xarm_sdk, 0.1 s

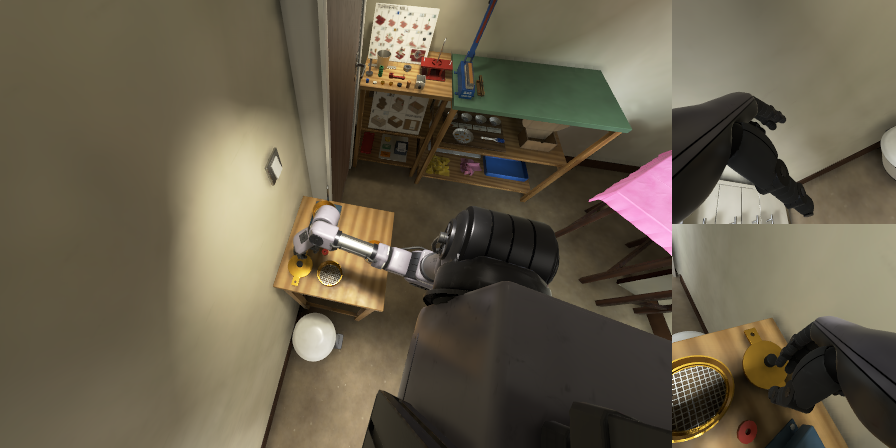R 392 -285 112, -9 -7 -99, 74 66 -11, 27, tips 15 26 124, 22 68 126, 5 67 125, -11 40 66, -27 38 60. L 170 295 165, 0 0 -100, -97 -25 0, 96, tips 15 12 123, 26 -105 124, 5 -106 125, -16 -106 122, -40 -102 103. Base. Head -67 63. Camera 184 -58 944, 17 -41 -89, -92 -39 0
right.set_servo_cartesian([391.7, -284.7, 111.7, -173.5, -0.1, 131.5])
right.set_gripper_position(235)
right.move_thumb(14.7, 25.9, 124.5)
right.move_index(22.3, 67.7, 125.5)
right.move_middle(5.0, 67.2, 125.2)
right.move_ring(-11.3, 40.1, 65.9)
right.move_little(-27.1, 37.8, 59.8)
left.set_servo_cartesian([170.0, 294.8, 164.9, -179.9, 0.2, -75.8])
left.set_gripper_position(850)
left.move_thumb(15.0, 12.0, 123.1)
left.move_index(25.9, -105.4, 124.4)
left.move_middle(5.0, -106.2, 125.3)
left.move_ring(-16.1, -106.3, 121.7)
left.move_little(-39.7, -102.0, 103.2)
base.move(0.0, 0.0, 0.0)
head.move(-67.1, 63.4)

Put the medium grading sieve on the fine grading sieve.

right.set_servo_cartesian([358.9, -250.9, 88.7, -173.0, -0.3, 134.0])
right.move_thumb(14.7, 26.0, 124.5)
right.move_index(22.3, 68.1, 125.1)
right.move_middle(5.0, 66.8, 124.7)
right.move_ring(-11.5, 40.5, 65.7)
right.move_little(-27.5, 38.2, 59.3)
left.set_servo_cartesian([169.9, 294.8, 165.0, -179.9, 0.1, -75.8])
base.move(0.0, -0.1, 0.0)
